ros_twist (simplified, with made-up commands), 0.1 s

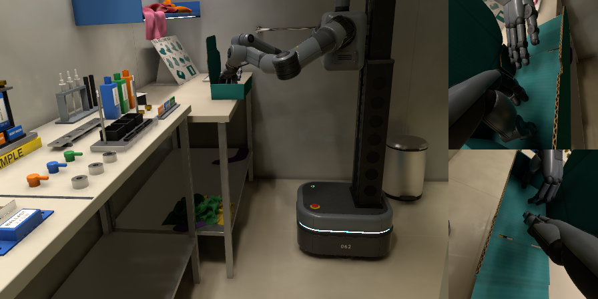R 549 -161 831, -9 -18 -98, 37 91 -20, 28, tips 58 103 74, 33 143 96, 6 153 101, -22 145 97. L 559 42 819, 0 2 -100, -60 80 1, 41, tips 16 -18 124, 26 -74 125, 6 -77 125, -15 -76 121. Base. Camera 263 1885 1187, 17 -93 -33, -98 -16 -5

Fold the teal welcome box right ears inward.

right_twist: {linear: {x: 0.000, y: 0.000, z: 0.000}, angular: {x: 0.00, y: 0.00, z: 0.00}}
right_gripper: {position: 0.028}
right_thumb: {thumb_x: 0.000, thumb_y: 0.000, thumb_z: 0.000}
right_index: {index_x: 0.000, index_y: 0.000, index_z: 0.000}
right_middle: {middle_x: 0.000, middle_y: 0.000, middle_z: 0.000}
right_ring: {ring_x: -0.011, ring_y: 0.018, ring_z: -0.039}
left_twist: {linear: {x: 0.000, y: 0.000, z: 0.000}, angular: {x: 0.00, y: 0.00, z: 0.00}}
left_gripper: {position: 0.047}
left_thumb: {thumb_x: 0.000, thumb_y: 0.000, thumb_z: 0.000}
left_index: {index_x: 0.000, index_y: 0.000, index_z: 0.000}
left_middle: {middle_x: 0.000, middle_y: 0.017, middle_z: 0.007}
left_ring: {ring_x: 0.000, ring_y: 0.000, ring_z: 0.000}
cmd_vel: {linear: {x: 0.000, y: 0.000}, angular: {z: 0.00}}
